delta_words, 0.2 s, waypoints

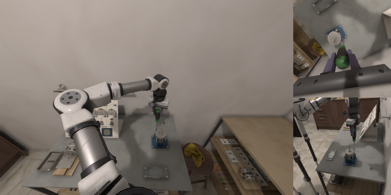R 70 446 441, 0 100 -1, -95 0 31, 33. Base. Camera 714, 0 58 81, 100 0 0

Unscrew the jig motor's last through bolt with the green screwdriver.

R left 1 down 1 ccw 31 close 9 B500500500
